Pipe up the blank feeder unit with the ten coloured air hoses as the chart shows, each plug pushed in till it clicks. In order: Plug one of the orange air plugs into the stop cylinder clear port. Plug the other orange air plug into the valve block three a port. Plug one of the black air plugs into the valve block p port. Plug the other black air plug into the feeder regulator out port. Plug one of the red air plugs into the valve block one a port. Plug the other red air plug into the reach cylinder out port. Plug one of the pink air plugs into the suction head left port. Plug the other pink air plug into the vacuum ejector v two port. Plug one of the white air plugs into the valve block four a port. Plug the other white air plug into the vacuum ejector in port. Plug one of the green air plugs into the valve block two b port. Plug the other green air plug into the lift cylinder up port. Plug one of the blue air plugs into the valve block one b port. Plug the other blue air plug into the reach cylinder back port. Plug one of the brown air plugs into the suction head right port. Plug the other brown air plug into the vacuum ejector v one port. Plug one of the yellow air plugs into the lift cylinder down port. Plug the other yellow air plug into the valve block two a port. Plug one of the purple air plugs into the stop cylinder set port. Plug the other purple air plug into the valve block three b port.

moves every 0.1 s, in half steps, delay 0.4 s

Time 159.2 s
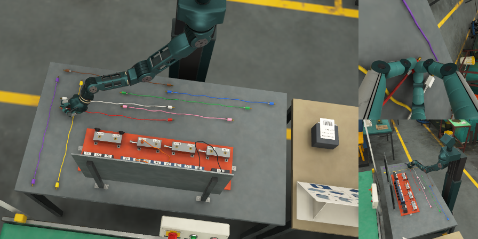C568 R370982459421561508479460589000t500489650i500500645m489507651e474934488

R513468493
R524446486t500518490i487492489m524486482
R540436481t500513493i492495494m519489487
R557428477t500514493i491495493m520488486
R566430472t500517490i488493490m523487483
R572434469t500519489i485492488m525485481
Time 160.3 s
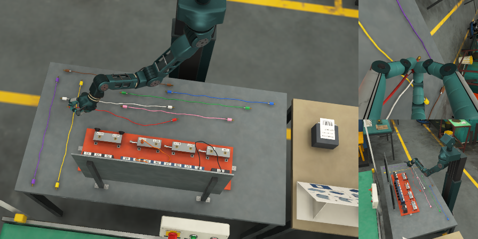C568 R386961452422562508478461589000t500488650i500500645m489507651e484942486

R576444467
R570448468
R558456473
R544466479
R525482489t500518490i487492489m524486481
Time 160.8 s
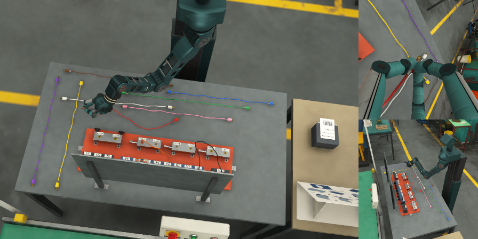C568 R409944442421561508478461589000t500489650i500500646m489506651e493945479

Rt500513493i492495493m519489486
hold
hold
Ri492495494
B499500500
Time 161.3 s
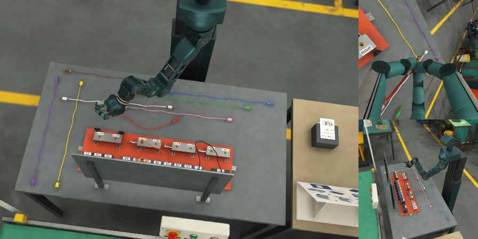C568 R421935437422561508479460589000t500488651i500500646m489506651e495944474

B491500500
B480500500
B473500500
B478500500
hold
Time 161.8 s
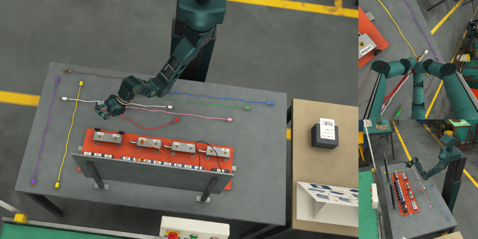C568 R421935437422562509479460589000t500488651i500500646m489506651e495944475

R500502491500500500500
hold
hold
hold
hold
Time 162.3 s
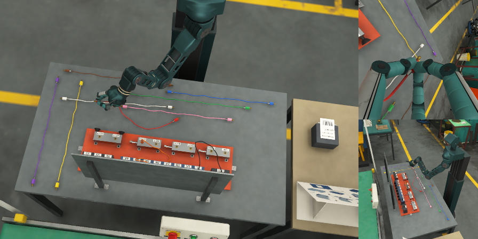C568 R422934448422562508479461590000t500488651i500500646m489506651e495944483

hold
hold
hold
hold
hold
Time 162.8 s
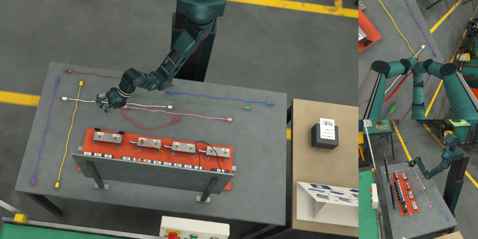C568 R422935447422562508479461590000t500488651i500500646m489506651e495944483

R517500498499496502500
R536504488498492503500
R552508481500486509500
R560508478502482513500
R564508479505478519500
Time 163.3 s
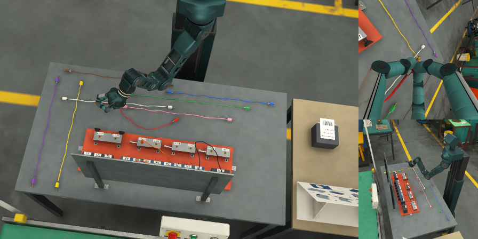C568 R422935446422561508479461589000t500488651i500500646m489506651e496945483

R564508480508474523500
R557510484511474525500
R553508483513474526500
R553508483514474524500t500513494m519488486
R551508487516474525500
